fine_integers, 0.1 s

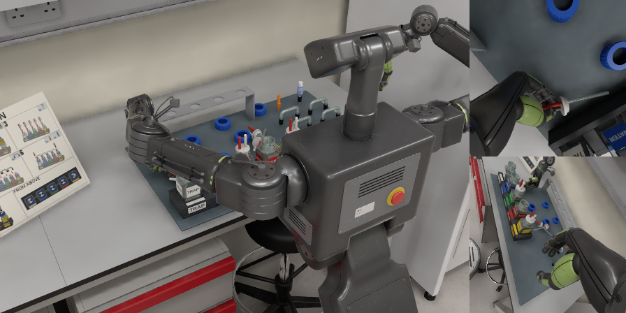R 310 -302 283, 0 1 -100, 69 72 1, 36, tips 15 22 124, 24 72 125, 6 73 125, -10 40 66, -21 39 60. L 517 226 37, -79 -14 -60, -61 6 79, 1, tips 15 -36 124, 23 -54 126, 6 -51 125, -10 -42 59, -22 -40 53. Base. Camera -669 663 1038, 70 -38 -60, -49 -87 -2
31023,-30158,28288,11729,29142,97,3605,1480,2151,12443,2409,7224,12537,639,7286,12530,-959,3986,6628,-2128,3891,5976,51682,22594,3706,16341,-16141,-6641,135,1515,-3609,12379,2346,-5437,12566,637,-5051,12467,-1029,-4151,5939,-2158,-4043,5346,0,0,0

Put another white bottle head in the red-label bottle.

31030,-30172,28288,11733,29143,98,3632,1489,2220,12440,2424,7257,12533,635,7304,12524,-961,3986,6641,-2108,3893,5981,51810,22613,3712,16342,-16145,-6645,0,1600,-3951,12256,2265,-5049,12435,621,-4944,12382,-1052,-4176,5926,-2115,-4037,5329,-1,-1,-1
